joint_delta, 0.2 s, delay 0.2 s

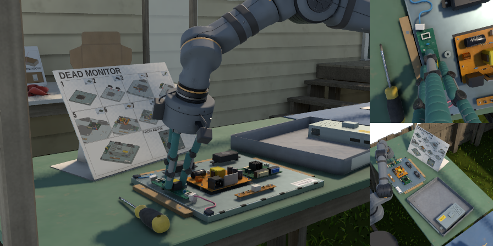R joints 1 -65 67 56 -37 60 30, 525 443 46, 32 1 -95, 48 -86 16, 26. Torso joints 813. Base. Camera -257 973 362, 80 -57 -20, -58 -81 0

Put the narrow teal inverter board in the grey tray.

R504493485508500506496492 B500500500
